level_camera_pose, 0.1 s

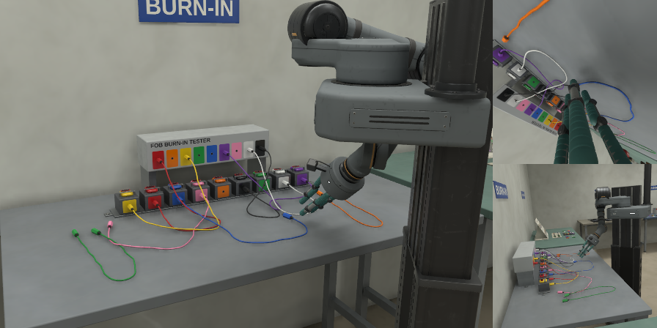R 175 476 1281, -45 68 58, 42 73 -54, 28. Base. Camera 526, 0 26 96, 100 0 0
R544619570455568558542573446028 B500500500

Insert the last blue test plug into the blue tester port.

R544620570455569557542572445028
